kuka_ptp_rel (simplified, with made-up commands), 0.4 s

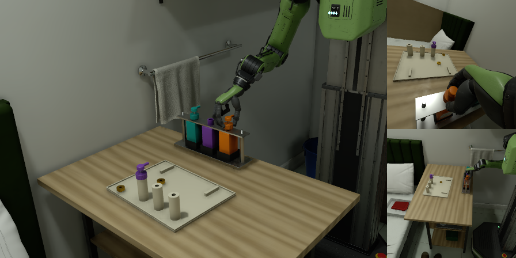R joints -25 28 128 -69 67, 369 -277 906, 18 20 -96, 75 -67 0, 27, tips 11 26 124, 24 67 126, 7 68 125, -10 43 56. Torso joints 810. Base. Camera 1509 585 1505, -68 -62 -40, -65 75 -5

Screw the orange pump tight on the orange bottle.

GRIP(29.6)
SET_thumb({thumb_x -9.3, thumb_y -27.5, thumb_z 8.1})
SET_index({index_x 2.8, index_y 15.9, index_z 4.3})
SET_middle({middle_x 0.9, middle_y 15.0, middle_z 4.1})
